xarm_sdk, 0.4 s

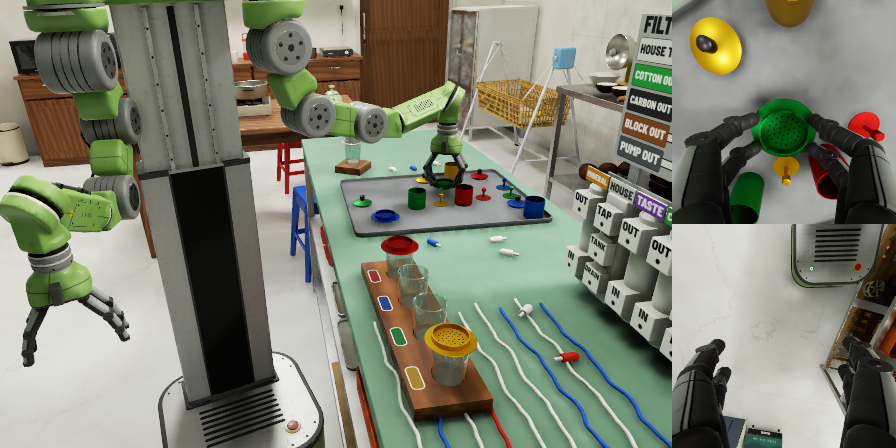R 357 -285 59, 0 0 -100, 0 100 0, 126, tips 18 -74 147, 18 74 147, -18 74 147, -18 -74 147. L -23 725 48, 0 0 -100, 70 72 0, 54, tips 19 35 146, 18 -36 147, -18 -35 146, -18 36 146. Base. Camera 1167 -124 579, -84 34 -42, 39 92 -4
right.set_servo_cartesian([356.9, -285.3, 58.7, -179.9, 0.0, -180.0])
right.set_gripper_position(850)
right.move_thumb(18.4, -73.8, 146.7)
right.move_index(18.4, 73.6, 146.7)
right.move_middle(-18.4, 73.6, 146.7)
right.move_ring(-18.4, -73.6, 146.7)
left.set_servo_cartesian([-22.7, 724.9, 48.0, -180.0, 0.0, 136.0])
left.set_gripper_position(365)
left.move_thumb(18.9, 34.5, 146.3)
left.move_index(18.4, -35.6, 146.6)
left.move_middle(-18.4, -34.7, 146.4)
left.move_ring(-18.4, 35.5, 146.3)
base.move(0.0, 0.0, 0.0)

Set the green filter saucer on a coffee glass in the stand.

right.set_servo_cartesian([357.1, -286.2, 58.3, -180.0, 0.0, -180.0])
left.set_servo_cartesian([35.1, 700.0, 107.5, -179.9, 0.0, 128.6])
left.set_gripper_position(267)
left.move_thumb(18.8, 23.1, 144.3)
left.move_index(18.4, -15.8, 142.6)
left.move_middle(-18.4, -16.4, 142.4)
left.move_ring(-18.4, 15.5, 142.3)
